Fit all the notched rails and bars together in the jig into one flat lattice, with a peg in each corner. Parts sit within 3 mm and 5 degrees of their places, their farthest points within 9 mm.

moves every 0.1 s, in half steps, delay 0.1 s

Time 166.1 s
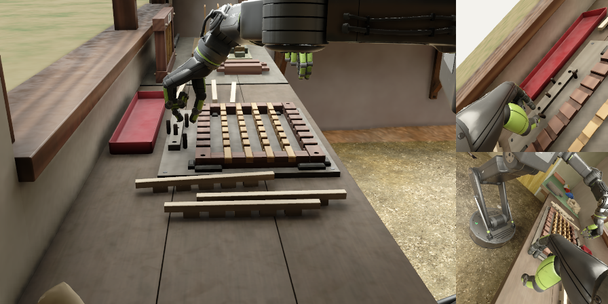C521 R553573600501600500504500400043t515518624i524575625m507576625r490540566l479539559e620522608 L478576502501600501596499473005t515468623i516440624m506456573r490460566l479461559e524516421

L500502496
hold
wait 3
L499506497
L499516497498502499500
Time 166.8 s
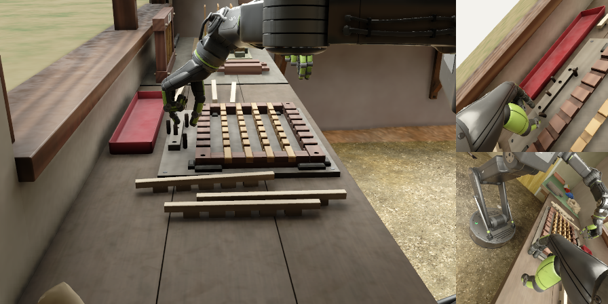C521 R553573600501600500504500400043t515518624i524575625m507576625r490540566l479539559e620522608 L477577502501600501596499471011t515472624i515435625m506456574r490460566l479461559e524517420

L499524497
L500526500501500498500
L501524498
L502518497
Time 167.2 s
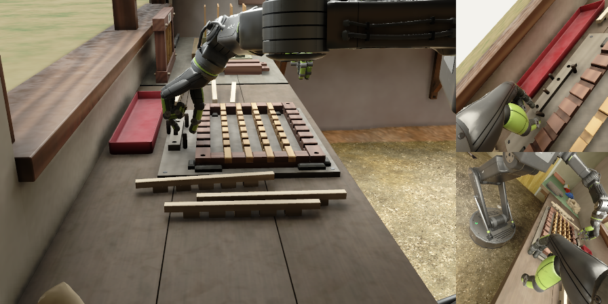C521 R553573600501600500504500400043t515518624i524575625m507576625r490540566l479539559e620522608 L477582502502600501596498470011t515472624i515435625m506456574r490460566l479461559e524520421

hold
L501500498
L501498498
hold
Lt500495500i500504500
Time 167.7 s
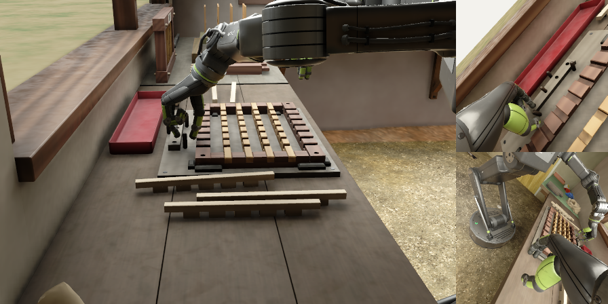C521 R553573600501600500505500400043t515518624i524575625m507576625r490540566l479539559e620522608 L477584502503600501596498471011t515472624i515435625m506456574r490460566l479461559e524521421

hold
Lt500495500
Lt500496500i500504500
Lt500498499i500502499
